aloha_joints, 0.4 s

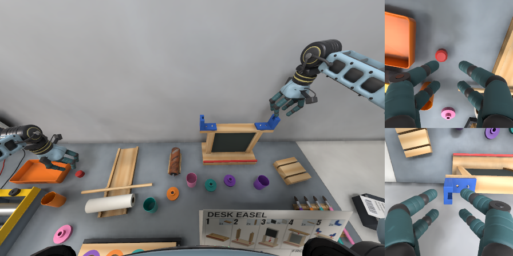R joints 107 57 -101 76 -83 94 107, 540 -384 336, 2 -1 -100, -3 100 -1, 34, tips 18 -25 131, 19 25 131, -19 24 131, -19 -25 131. L joints 63 78 -83 68 -87 70 -90, 423 577 121, 0 -1 -100, 19 -98 1, 28, tips 18 22 131, 19 -22 131, -19 -22 131, -19 22 131. Torso joints 751. Base. Head -1 48. Camera 132 -1 690, 67 -2 -74, -2 -100 0
[1.097, 1.366, -1.442, 1.192, -1.520, 1.228, -1.570, 0.26, 0.018, 0.022, 0.131, 0.019, -0.022, 0.131, -0.019, -0.022, 0.131, -0.019, 0.022, 0.131, 1.863, 0.994, -1.759, 1.319, -1.449, 1.648, 1.860, 0.30, 0.018, -0.025, 0.131, 0.019, 0.025, 0.131, -0.019, 0.024, 0.131, -0.019, -0.025, 0.131, 0.751, 0.000, 0.000, 0.000, -0.022, 0.837]

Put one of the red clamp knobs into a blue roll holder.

[1.059, 1.330, -1.450, 1.087, -1.493, 1.179, -1.744, 0.26, 0.018, 0.023, 0.131, 0.019, -0.023, 0.131, -0.019, -0.022, 0.131, -0.019, 0.023, 0.131, 1.863, 0.994, -1.759, 1.320, -1.449, 1.648, 1.860, 0.30, 0.018, -0.025, 0.131, 0.019, 0.025, 0.131, -0.019, 0.024, 0.131, -0.019, -0.025, 0.131, 0.751, 0.000, 0.000, 0.000, -0.021, 0.837]
